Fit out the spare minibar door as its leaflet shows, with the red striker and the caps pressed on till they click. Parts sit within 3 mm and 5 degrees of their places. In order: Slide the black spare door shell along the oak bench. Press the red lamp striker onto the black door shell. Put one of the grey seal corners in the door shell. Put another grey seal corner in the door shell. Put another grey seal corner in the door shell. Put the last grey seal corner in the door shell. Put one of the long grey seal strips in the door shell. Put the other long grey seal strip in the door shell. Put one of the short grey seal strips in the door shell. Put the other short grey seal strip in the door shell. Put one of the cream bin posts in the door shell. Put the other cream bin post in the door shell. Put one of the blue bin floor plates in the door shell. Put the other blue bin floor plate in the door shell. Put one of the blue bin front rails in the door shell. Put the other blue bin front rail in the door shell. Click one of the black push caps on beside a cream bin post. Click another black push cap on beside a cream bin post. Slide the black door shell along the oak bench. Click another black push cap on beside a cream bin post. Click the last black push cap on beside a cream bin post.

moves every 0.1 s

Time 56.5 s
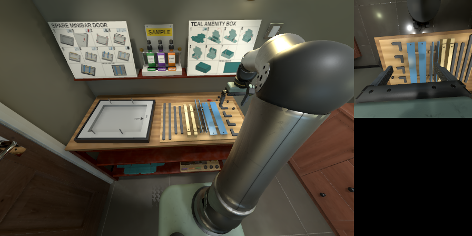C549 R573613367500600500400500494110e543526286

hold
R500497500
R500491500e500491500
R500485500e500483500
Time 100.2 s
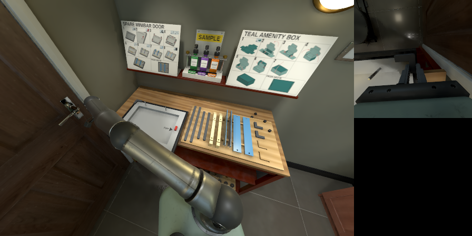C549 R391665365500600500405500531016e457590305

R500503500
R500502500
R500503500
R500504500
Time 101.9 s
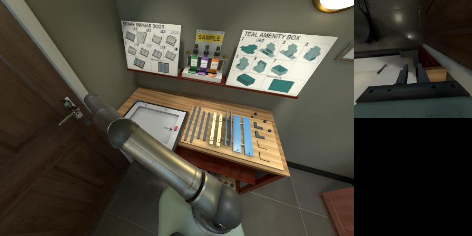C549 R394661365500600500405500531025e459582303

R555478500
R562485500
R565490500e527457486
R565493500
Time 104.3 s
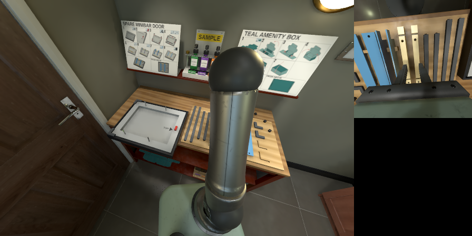C549 R568651364499600500405499531030e530535306

R565500500
R565500500
R565502500e528515520
R565503500e530518521
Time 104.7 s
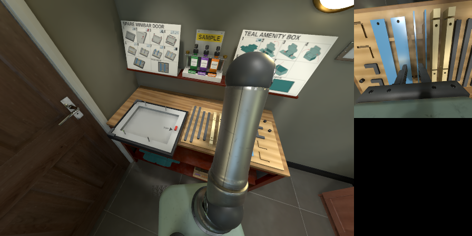C549 R597651364499600500405499531030e543540314

R564505500
R563508499
R558512499
R550515500
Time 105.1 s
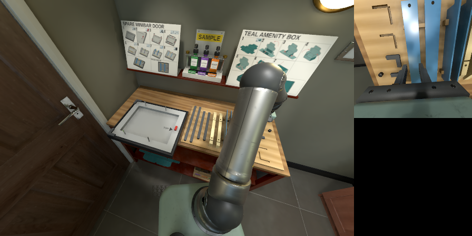C549 R622654364499600500405499531030e560550322

R538519501
R526520500
R513518500
R506513500
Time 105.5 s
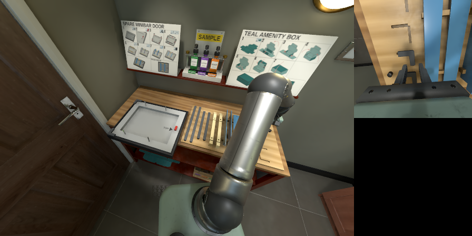C549 R637663364499600500405499531030e570558326

R502507500
hold
hold
hold
hold
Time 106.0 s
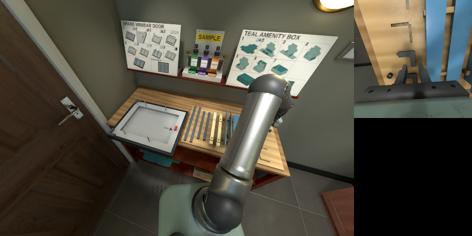C549 R638665364500600500405500531030e570559326

R499509501
R499517501
R499519500
R499516499e501508507
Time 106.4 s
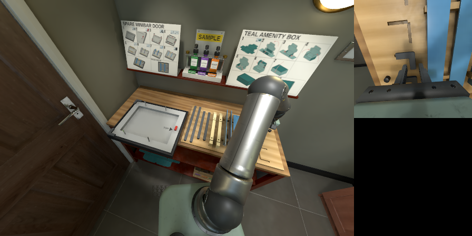C549 R638671364500600500405500531030e572562328

R500511500
R500507501500499500493
R500503500
hold
